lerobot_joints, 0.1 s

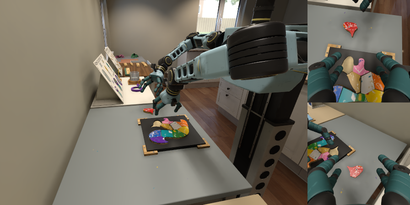R joints 36 93 -61 127 104 -17 57, 452 -235 123, 55 59 -59, 73 -69 0, 89, tips 19 -53 131, 19 52 131, -19 52 131, -19 -52 131. L joints 96 24 -113 110 -96 37 -84, 400 -70 85, 8 -51 -85, -99 -15 0, 79, tips 19 47 131, 19 -47 131, -19 -47 131, -19 52 131. Torso joints 733. Base. Camera 579 593 422, -17 -90 -41, -98 18 1
{"right_j1.pos": 36.2, "right_j2.pos": 93.0, "right_j3.pos": -61.4, "right_j4.pos": 126.7, "right_j5.pos": 104.5, "right_j6.pos": -16.8, "right_j7.pos": 57.2, "right_grip.pos": 79, "right_thumb_x.pos": 18.6, "right_thumb_y.pos": -52.6, "right_thumb_z.pos": 131.1, "right_index_x.pos": 18.6, "right_index_y.pos": 52.2, "right_index_z.pos": 131.1, "right_middle_x.pos": -18.6, "right_middle_y.pos": 52.5, "right_middle_z.pos": 131.4, "right_ring_x.pos": -18.6, "right_ring_y.pos": -52.3, "right_ring_z.pos": 131.1, "left_j1.pos": 95.6, "left_j2.pos": 24.2, "left_j3.pos": -113.2, "left_j4.pos": 110.4, "left_j5.pos": -96.1, "left_j6.pos": 37.3, "left_j7.pos": -83.8, "left_grip.pos": 70, "left_thumb_x.pos": 18.6, "left_thumb_y.pos": 47.4, "left_thumb_z.pos": 131.2, "left_index_x.pos": 18.6, "left_index_y.pos": -47.3, "left_index_z.pos": 131.4, "left_middle_x.pos": -18.6, "left_middle_y.pos": -47.3, "left_middle_z.pos": 131.4, "left_ring_x.pos": -18.6, "left_ring_y.pos": 51.6, "left_ring_z.pos": 130.8, "t1.pos": 732.9, "forward.pos": 0.0, "left.pos": 0.0, "turn_left.pos": 0.0}

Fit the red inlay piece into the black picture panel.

{"right_j1.pos": 35.9, "right_j2.pos": 83.3, "right_j3.pos": -61.8, "right_j4.pos": 117.2, "right_j5.pos": 115.0, "right_j6.pos": -25.2, "right_j7.pos": 37.2, "right_grip.pos": 80, "right_thumb_x.pos": 18.6, "right_thumb_y.pos": -52.9, "right_thumb_z.pos": 131.0, "right_index_x.pos": 18.6, "right_index_y.pos": 52.6, "right_index_z.pos": 131.0, "right_middle_x.pos": -18.6, "right_middle_y.pos": 53.0, "right_middle_z.pos": 131.3, "right_ring_x.pos": -18.6, "right_ring_y.pos": -52.7, "right_ring_z.pos": 131.0, "left_j1.pos": 99.7, "left_j2.pos": 36.1, "left_j3.pos": -112.9, "left_j4.pos": 119.2, "left_j5.pos": -96.9, "left_j6.pos": 36.9, "left_j7.pos": -80.9, "left_grip.pos": 72, "left_thumb_x.pos": 18.6, "left_thumb_y.pos": 47.7, "left_thumb_z.pos": 130.9, "left_index_x.pos": 18.6, "left_index_y.pos": -48.5, "left_index_z.pos": 131.3, "left_middle_x.pos": -18.6, "left_middle_y.pos": -48.5, "left_middle_z.pos": 131.2, "left_ring_x.pos": -18.6, "left_ring_y.pos": 48.2, "left_ring_z.pos": 131.3, "t1.pos": 734.0, "forward.pos": -0.2, "left.pos": -0.2, "turn_left.pos": 0.0}
